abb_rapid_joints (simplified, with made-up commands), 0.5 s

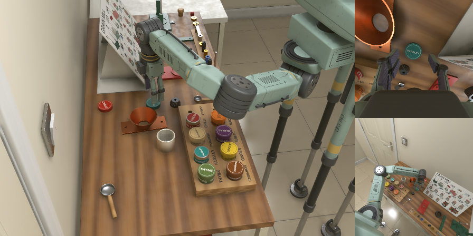R joints -27 109 83 103 -110 -93 -82, 654 -220 911, 0 0 -100, 8 -100 0, 70. Torso joints 589. Base. Camera 999 794 1817, -29 -66 -70, -92 39 1
MoveAbsJ [-27.2,108.8,82.5,102.9,-110.0,-92.7,-82.1], v10, fine, tool0;
g_MoveTo 70.3;
Set_torso [589.3];
Set_base [0.0,0.0,0.0];

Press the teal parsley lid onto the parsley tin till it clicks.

MoveAbsJ [-27.7,108.5,83.3,103.4,-109.9,-91.5,-81.9], v20, fine, tool0;
Set_torso [588.1];
